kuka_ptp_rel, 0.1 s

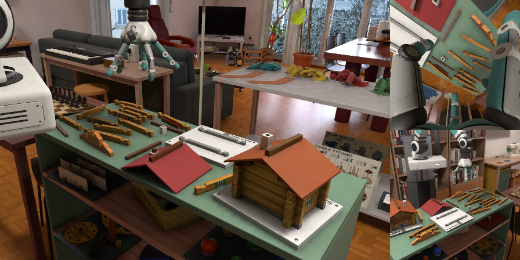R joints -32 22 111 0 48 -60, 475 263 231, 0 -1 -100, -4 100 -1, 131, tips 0 -74 147, 110 -36 131, 43 59 147, -43 59 147, -110 -36 131. Torso joints 802. Base. Camera 87 -694 470, 49 78 -39, 85 -52 3

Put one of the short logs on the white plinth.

PTP_REL {A1 -1.59, A2 1.07, A3 -0.94, A4 -0.10, A5 0.00, A6 0.67}
GRIP(114.5)
SET_thumb({thumb_x 0.0, thumb_y 1.7, thumb_z 0.0})
SET_middle({middle_x -1.8, middle_y -2.6, middle_z 0.0})
SET_ring({ring_x 1.8, ring_y -2.6, ring_z 0.0})
